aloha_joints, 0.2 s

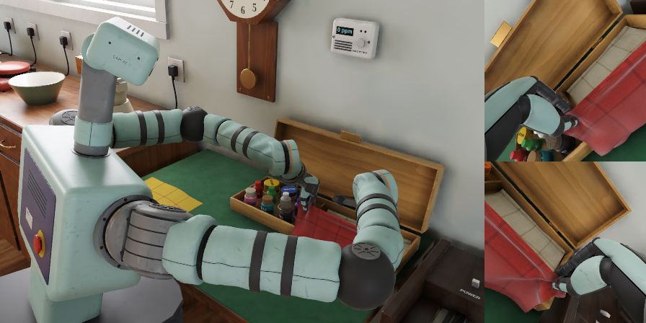R joints 79 71 -64 97 83 -61 53, 636 -252 111, 4 1 -100, 97 25 4, 0, tips 12 31 105, 18 41 105, 3 40 105. L joints 98 20 -72 82 84 -115 133, 586 -59 110, 4 1 -100, -97 -25 -4, 0, tips 13 -32 104, 19 -40 105, 4 -37 105. Torso joints 155. Base. Camera -114 -783 733, 51 74 -45, 83 -56 0
[1.712, 0.348, -1.257, 1.423, 1.457, -2.010, 2.316, 0.00, 0.013, -0.032, 0.104, 0.019, -0.040, 0.105, 0.004, -0.037, 0.105, 1.380, 1.247, -1.109, 1.685, 1.457, -1.072, 0.920, 0.00, 0.012, 0.031, 0.105, 0.018, 0.041, 0.105, 0.003, 0.040, 0.105, 0.155, 0.000, 0.000, 0.000]

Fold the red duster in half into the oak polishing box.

[1.692, 0.342, -1.266, 1.385, 1.393, -1.958, 2.272, 0.00, 0.017, -0.061, 0.088, 0.014, -0.018, 0.092, 0.005, -0.027, 0.099, 1.367, 1.206, -1.109, 1.633, 1.419, -1.037, 0.897, 0.00, 0.017, 0.066, 0.086, 0.015, 0.019, 0.093, 0.005, 0.028, 0.098, 0.155, 0.000, 0.000, 0.000]
